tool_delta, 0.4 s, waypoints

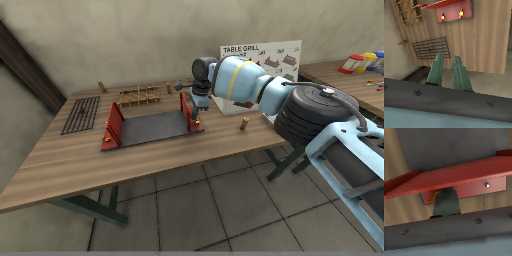R 9 382 430, -18 98 -5, -27 0 96, 0. L -389 109 222, -1 89 46, -17 45 -87, 16. Base. Head 0 47. Camera 424, 0 73 69, 100 0 0

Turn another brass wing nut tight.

R465485494500500500500 L501500500 E499499
